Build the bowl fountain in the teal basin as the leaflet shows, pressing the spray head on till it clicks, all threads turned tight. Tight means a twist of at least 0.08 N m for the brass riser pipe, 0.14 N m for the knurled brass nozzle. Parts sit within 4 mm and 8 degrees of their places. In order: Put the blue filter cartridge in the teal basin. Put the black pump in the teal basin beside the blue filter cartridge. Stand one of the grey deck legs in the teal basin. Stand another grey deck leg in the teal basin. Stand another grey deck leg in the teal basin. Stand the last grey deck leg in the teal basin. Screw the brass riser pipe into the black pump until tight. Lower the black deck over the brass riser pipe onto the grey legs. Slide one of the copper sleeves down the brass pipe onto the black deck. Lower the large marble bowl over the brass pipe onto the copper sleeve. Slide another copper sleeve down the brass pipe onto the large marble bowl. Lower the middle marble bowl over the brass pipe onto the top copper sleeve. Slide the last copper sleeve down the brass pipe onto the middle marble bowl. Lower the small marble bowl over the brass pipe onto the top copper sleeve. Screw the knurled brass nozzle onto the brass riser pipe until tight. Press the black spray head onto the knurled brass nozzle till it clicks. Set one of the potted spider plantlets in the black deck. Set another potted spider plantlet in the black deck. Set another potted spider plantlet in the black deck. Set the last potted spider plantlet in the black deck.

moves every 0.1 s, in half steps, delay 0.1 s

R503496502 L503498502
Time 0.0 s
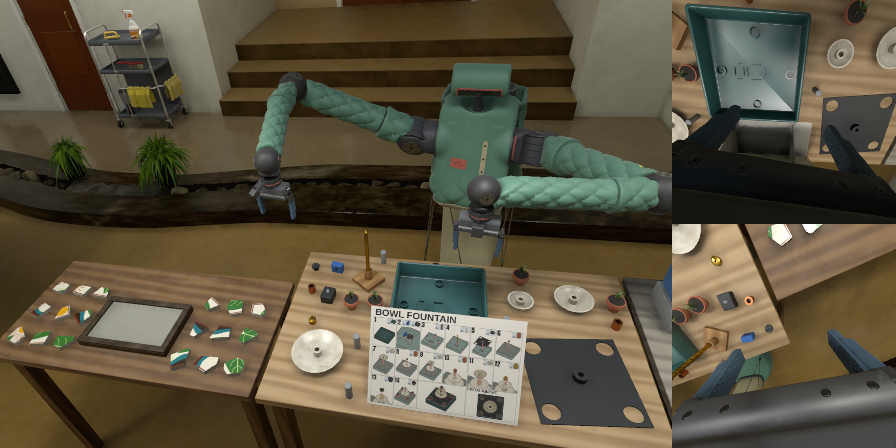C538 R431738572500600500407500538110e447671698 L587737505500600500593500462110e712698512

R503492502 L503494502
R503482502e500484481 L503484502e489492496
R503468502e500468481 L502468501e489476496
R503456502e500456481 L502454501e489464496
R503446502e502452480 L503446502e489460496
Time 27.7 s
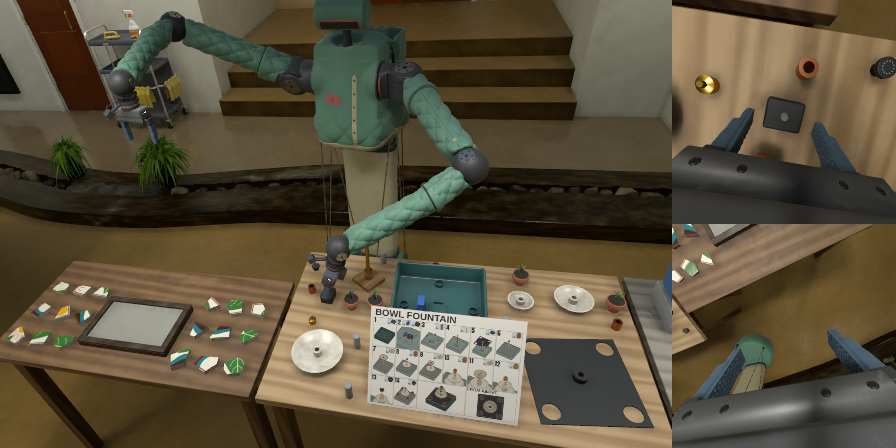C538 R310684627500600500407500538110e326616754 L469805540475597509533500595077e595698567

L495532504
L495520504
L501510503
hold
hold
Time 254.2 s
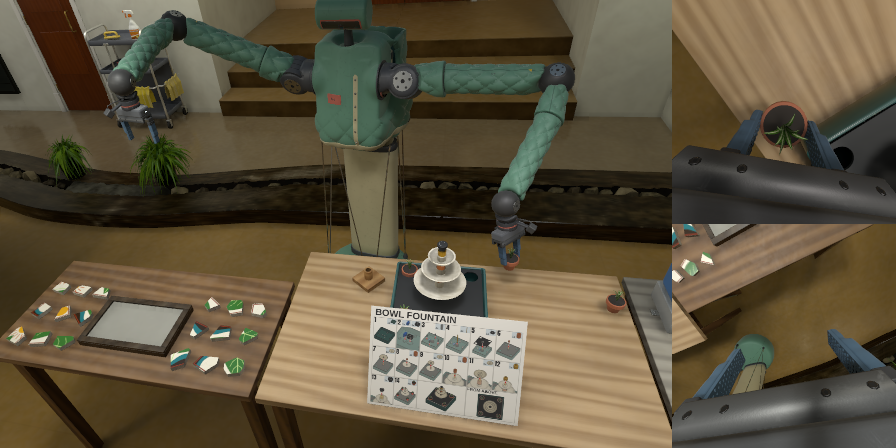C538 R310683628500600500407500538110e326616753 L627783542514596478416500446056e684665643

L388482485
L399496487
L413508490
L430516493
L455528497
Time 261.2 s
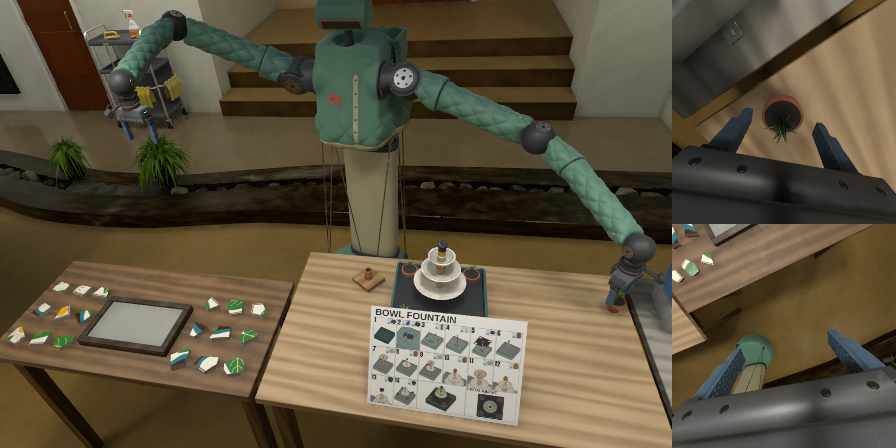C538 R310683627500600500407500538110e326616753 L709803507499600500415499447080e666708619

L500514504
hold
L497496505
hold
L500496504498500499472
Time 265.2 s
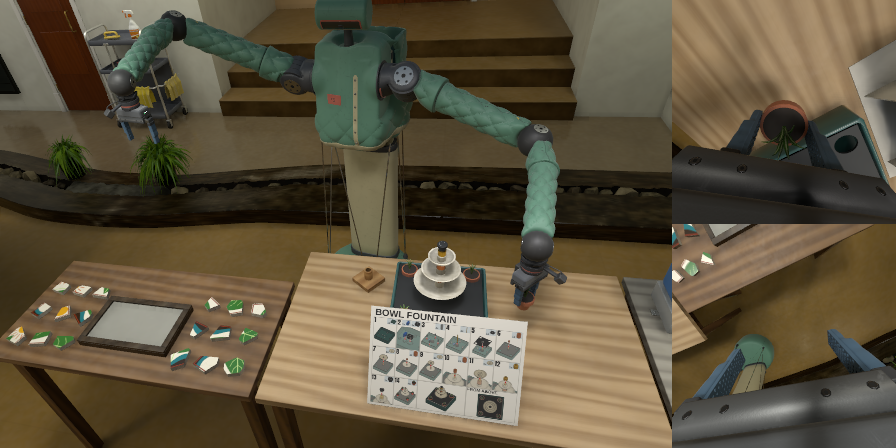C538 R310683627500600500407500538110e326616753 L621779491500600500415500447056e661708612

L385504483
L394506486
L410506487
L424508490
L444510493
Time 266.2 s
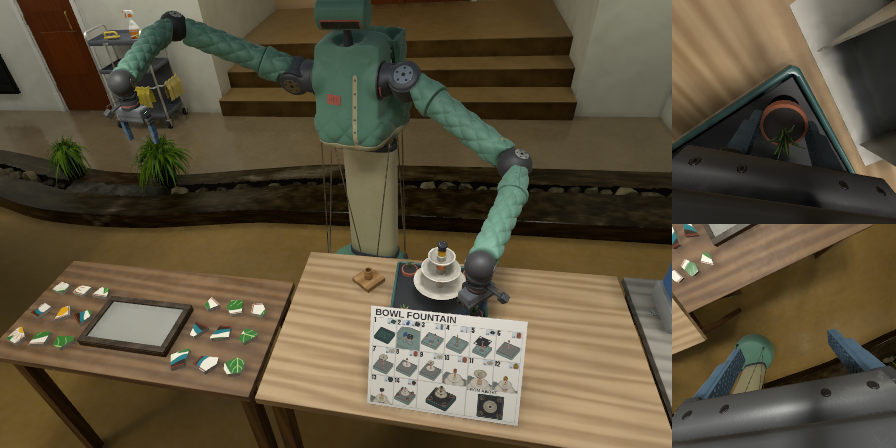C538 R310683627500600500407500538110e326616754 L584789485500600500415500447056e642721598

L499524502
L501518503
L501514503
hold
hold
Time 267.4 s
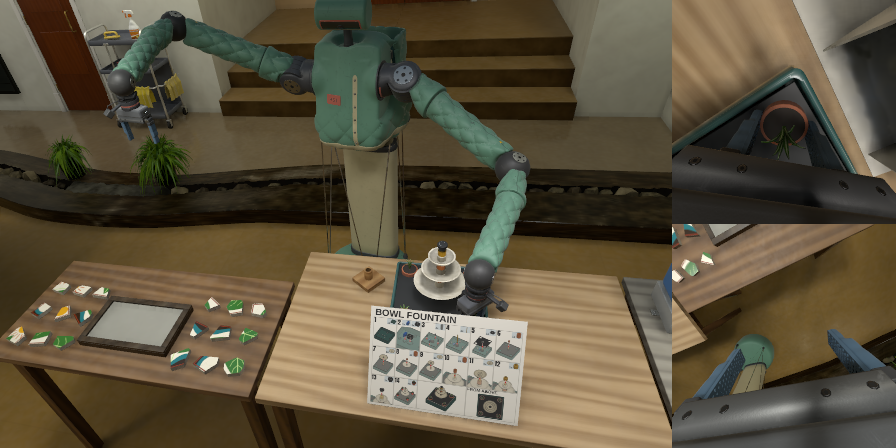C538 R310683627500600500407500538110e326616754 L585796485500600500415500447056e640723598

L501496503500500500511
hold
hold
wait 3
L502480501
L502458501
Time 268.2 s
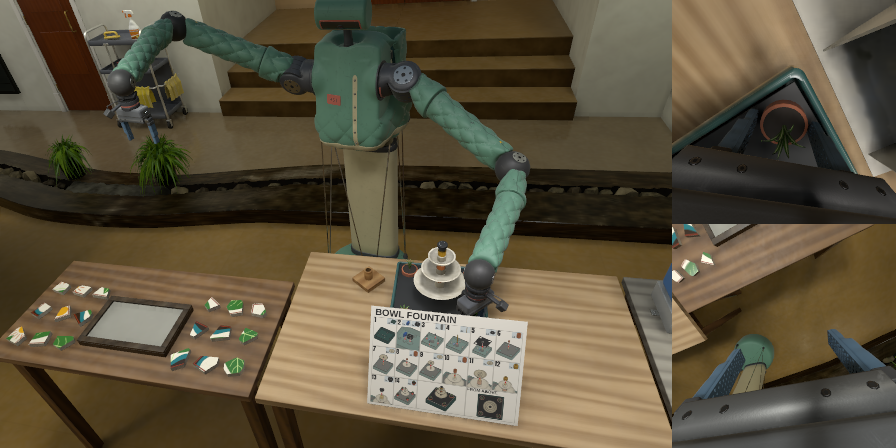C538 R310683627500600500407500538110e326616754 L585796485500600500415500447067e640723598

L503436502
L507424504
L525412501
L549404496
L574416493
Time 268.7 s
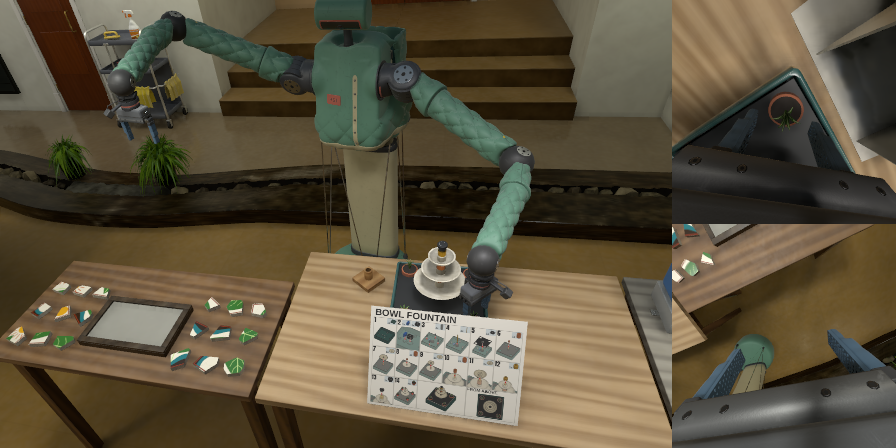C538 R310683627500600500407500538110e326616754 L587780485500600500415500447067e644717599

L594432490
L604458489
L604480489
L587500491
L573508494
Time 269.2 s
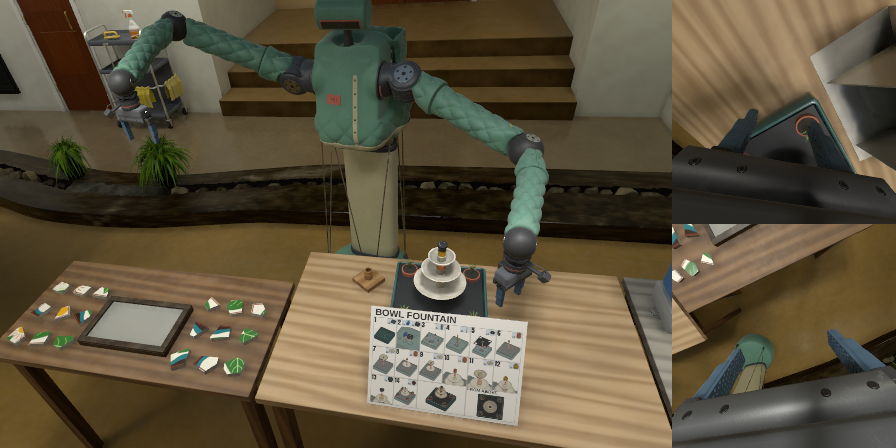C538 R310683627500600500407500538110e326616754 L610766482500600500415500447067e652709602

L546512497
L526508499
L511502502
hold
hold
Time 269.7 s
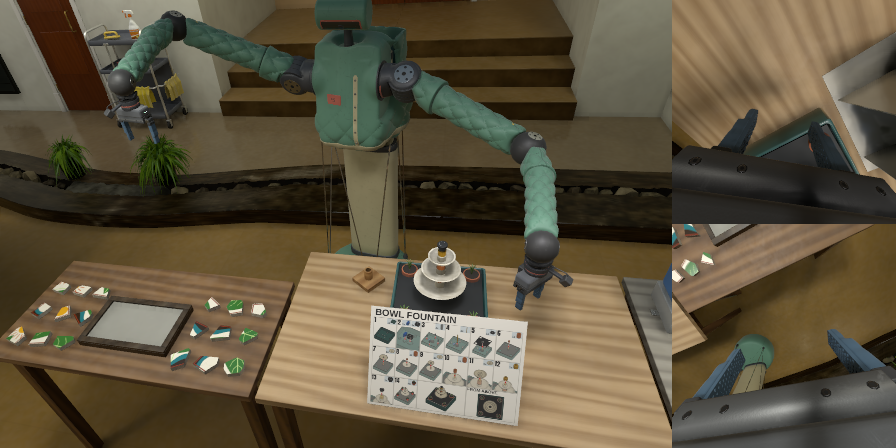C538 R310683627500600500407500538110e326616754 L622769480500600500415500447067e653708604

L501496503
hold
hold
L498496503
hold
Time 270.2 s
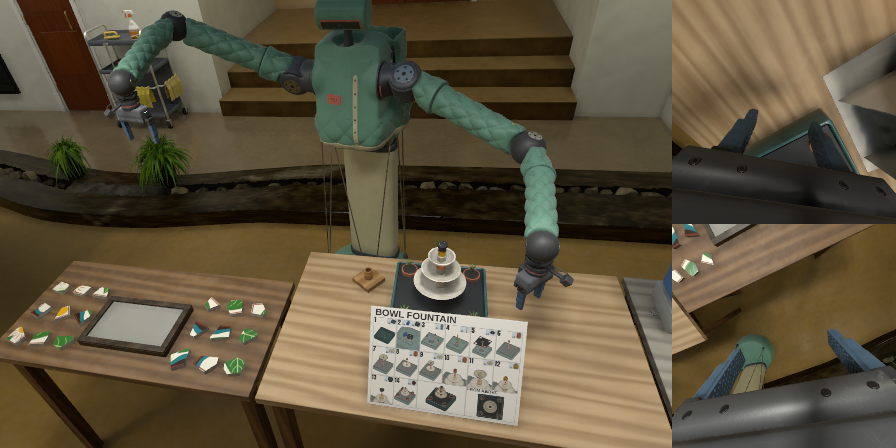C538 R310683627500600500407500538110e326616754 L622769480500600500415500447067e653708604

hold
hold
hold
hold
hold
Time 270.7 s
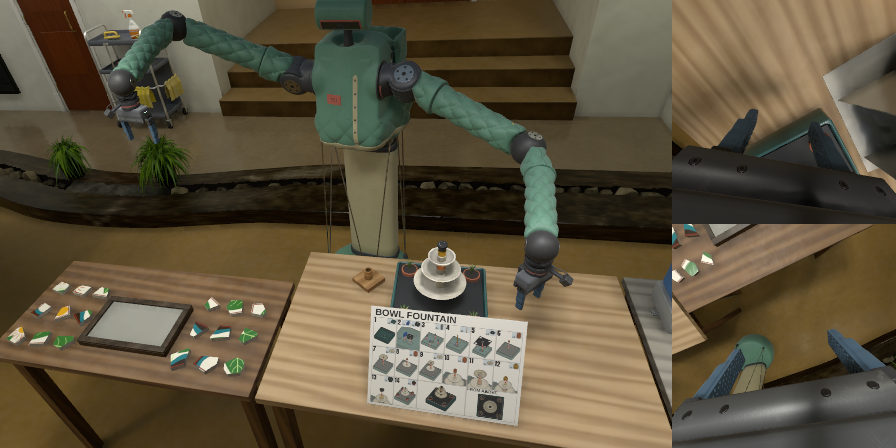C538 R310683627500600500407500538110e326616754 L622769480500600500415500447067e653708604

done
